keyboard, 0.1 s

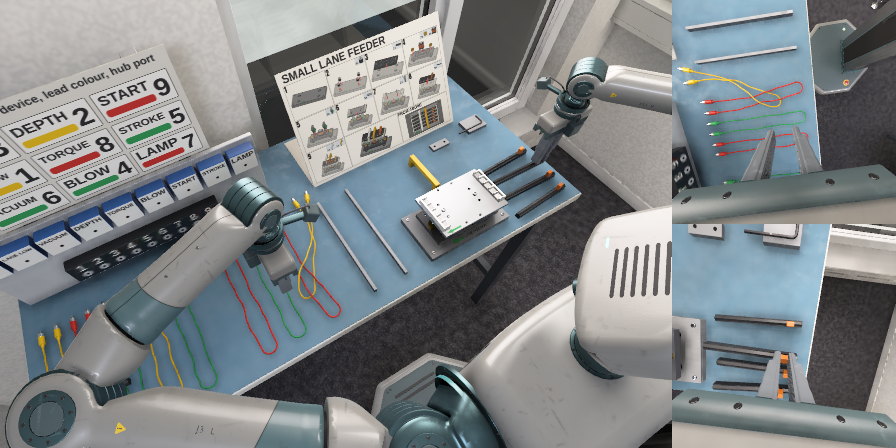R 528 855 732, 0 100 1, 88 0 47, 13. L -142 736 326, 0 100 0, 50 0 -87, 32. Base. Camera 1775, -4 85 52, 100 4 0

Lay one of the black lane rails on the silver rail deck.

R> a6 r20 s3 x13
